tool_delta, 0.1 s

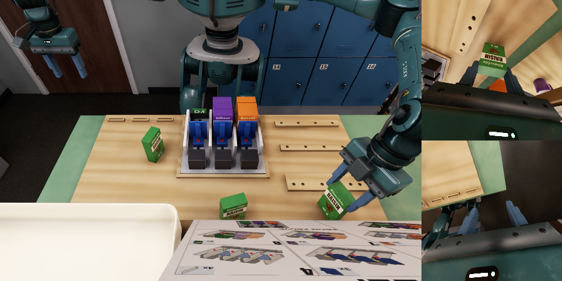R -407 404 602, -1 100 1, -100 -1 4, 62. L 280 481 255, -25 97 -9, 35 0 -94, 55. Base. Camera 1447, -1 76 65, 100 1 0

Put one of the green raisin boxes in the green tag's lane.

R500500500 L477478465504500514494 B500500500
